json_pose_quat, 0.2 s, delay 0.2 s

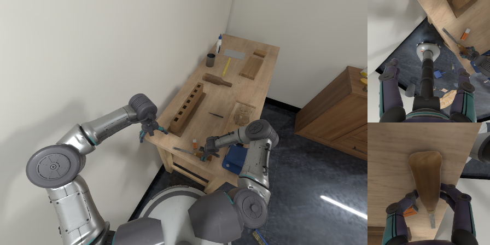R 286 -209 20, 8 12 -99, -81 59 0, 26, tips 0 -18 95, 8 19 96, -8 19 96. L 326 14 316, 0 0 -100, 0 -100 0, 83, tips 0 50 96, 8 -49 97, -8 -49 97. Camera 48 -21 801, 52 -16 -84, -29 -96 0
{"right": {"position": [0.286, -0.209, 0.020], "rotation": [0.065, -0.454, 0.888, 0.035], "gripper": 0.026, "thumb": [0.000, -0.018, 0.095], "index": [0.008, 0.019, 0.096], "middle": [-0.008, 0.019, 0.096]}, "left": {"position": [0.326, 0.014, 0.316], "rotation": [0.000, -1.000, 0.000, 0.000], "gripper": 0.083, "thumb": [0.000, 0.050, 0.096], "index": [0.008, -0.049, 0.097], "middle": [-0.008, -0.049, 0.097]}}

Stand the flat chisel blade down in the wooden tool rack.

{"right": {"position": [0.284, -0.214, 0.046], "rotation": [0.061, -0.442, 0.894, 0.041], "gripper": 0.011, "thumb": [0.000, 0.015, 0.073], "index": [0.008, -0.010, 0.082], "middle": [-0.008, -0.010, 0.082]}, "left": {"position": [0.326, 0.015, 0.316]}}
